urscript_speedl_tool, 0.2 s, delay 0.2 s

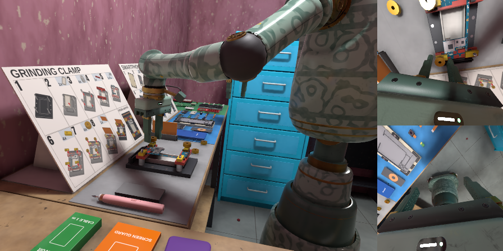R 236 160 1166, 0 100 0, 70 0 71, 110. L -93 241 715, 0 100 0, -57 0 -82, 35. Base. Camera 310, 2 27 96, 100 -7 0

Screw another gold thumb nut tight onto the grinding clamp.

speedl(in_tool([0.000, 0.000, 0.000, 0.00, 0.00, 0.00]), a=5) # right
rq_move(0) # right
speedl(in_tool([0.000, 0.000, 0.000, 0.00, 0.00, 0.00]), a=5) # left
rq_move(217) # left
set_base([0.000, 0.000, 0.00])
